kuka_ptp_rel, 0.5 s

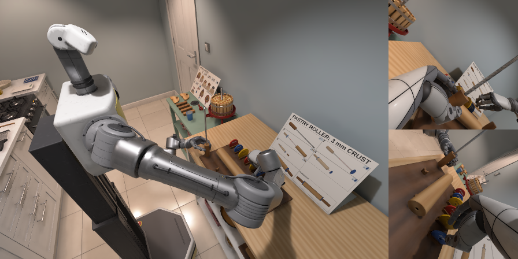R joints 56 56 -89 76 -43 24 73, 662 -216 951, 38 0 -92, 1 100 0, 22, tips 15 32 134, 26 70 135, 7 70 135, -11 44 71. L joints -12 9 -25 87 -35 21 126, 500 52 945, 31 -95 -1, -95 -31 -1, 24, tips 15 -29 134, 25 -69 135, 6 -70 135, -11 -70 131. Torso joints 908. Base. Camera 165 -694 1752, 27 73 -63, 90 -42 -10

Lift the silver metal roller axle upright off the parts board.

R: PTP_REL {A1 -1.65, A2 -2.41, A3 1.32, A4 -4.03, A5 1.16, A6 1.17, A7 -2.81}
R: GRIP(21.4)
L: PTP_REL {A1 0.30, A2 -1.88, A3 1.43, A4 -3.18, A5 0.29, A6 3.27, A7 -2.17}
L: GRIP(9.8)
L: SET_thumb({thumb_x -2.0, thumb_y 9.7, thumb_z 5.0})
L: SET_index({index_x 0.1, index_y -4.7, index_z 3.1})
L: SET_middle({middle_x -0.3, middle_y -1.5, middle_z 1.5})
L: SET_ring({ring_x -0.1, ring_y -2.1, ring_z 1.1})
